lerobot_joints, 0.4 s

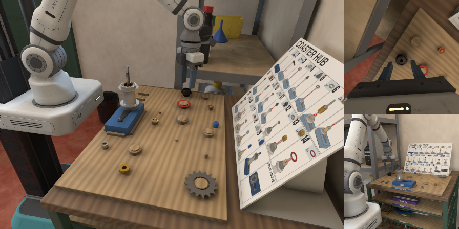R joints -9 25 103 0 52 151, 571 79 928, 0 0 -100, 61 -79 0, 50. Torso joints 431. Camera 618 -668 1241, -11 84 -52, 99 16 4
{"j1.pos": -8.8, "j2.pos": 24.7, "j3.pos": 103.2, "j4.pos": 0.1, "j5.pos": 52.1, "j6.pos": 151.3, "grip.pos": 45, "t1.pos": 431.5}

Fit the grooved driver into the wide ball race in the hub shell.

{"j1.pos": -8.8, "j2.pos": 25.0, "j3.pos": 103.6, "j4.pos": 0.1, "j5.pos": 51.4, "j6.pos": 151.2, "grip.pos": 45, "t1.pos": 431.5}
